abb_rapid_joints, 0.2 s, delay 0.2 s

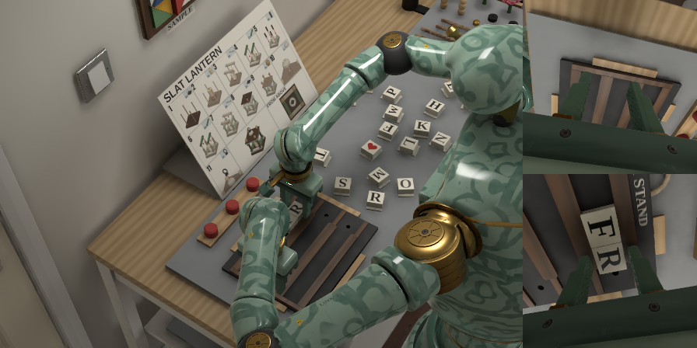R joints 91 -2 -106 76 112 -86 15, 457 63 55, 1 0 -100, 100 -1 1, 44. L joints 80 70 -84 130 110 -103 2, 368 290 121, 0 -1 -100, 100 -1 0, 44. Torso joints 317. Base. Camera -166 949 1457, 41 -50 -76, -81 -58 -5
T_ROB_R: MoveAbsJ [91.0,-2.0,-106.3,76.1,111.6,-86.3,15.2], vmax, fine, tool0;
T_ROB_R: g_MoveTo 43.9;
T_ROB_L: MoveAbsJ [80.0,69.9,-84.0,129.7,110.5,-102.9,1.5], vmax, fine, tool0;
T_ROB_L: g_MoveTo 43.7;
Set_torso [316.8];
Set_base [0.0,0.0,0.0];

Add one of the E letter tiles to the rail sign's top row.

T_ROB_R: MoveAbsJ [93.6,7.4,-105.8,83.8,112.3,-86.9,8.0], vmax, fine, tool0;
T_ROB_L: MoveAbsJ [79.9,69.8,-84.0,129.6,110.3,-102.7,1.5], vmax, fine, tool0;
Set_torso [317.9];
